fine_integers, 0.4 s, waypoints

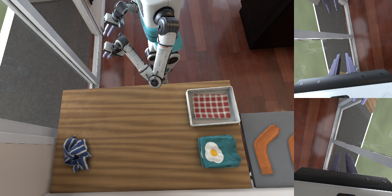R 406 -107 914, 64 -6 -77, 77 -7 64, 20. L 447 93 925, 56 -31 -77, -74 24 -63, 20. Base. Camera 278 794 1899, -2 -31 -95, -96 28 -7
40646,-10657,91390,18886,17249,6205,2000,44654,9335,92499,-15453,22222,-8734,2036,0,0,0

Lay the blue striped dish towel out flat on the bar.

40678,-10658,91414,18886,17246,6218,2000,44682,9228,92502,-15470,22247,-8703,2036,9416,0,19
